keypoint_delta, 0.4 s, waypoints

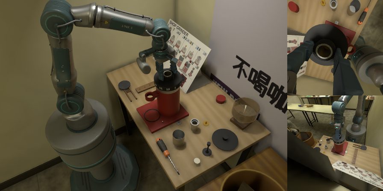R 19 708 781, 0 100 2, -87 1 -50, 59. Base. Camera 980, -7 73 68, 100 10 0

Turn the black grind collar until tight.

R500500502494501493508501503 B500500500
